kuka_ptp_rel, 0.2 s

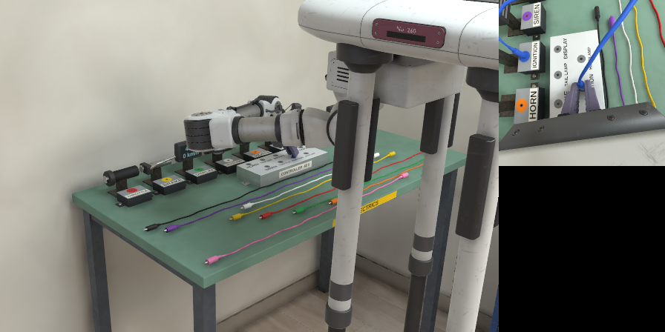R joints -35 81 96 110 -85 -50 9, 694 -296 65, 8 -60 -80, -99 -13 0, 12. Torso joints 667. Base. Camera -556 1044 732, 68 -63 -37, -67 -74 1

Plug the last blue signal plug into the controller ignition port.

PTP_REL {A1 0.09, A2 -0.11, A3 0.06, A4 -0.19, A5 0.00, A6 0.00, A7 0.12}
GRIP(26.0)
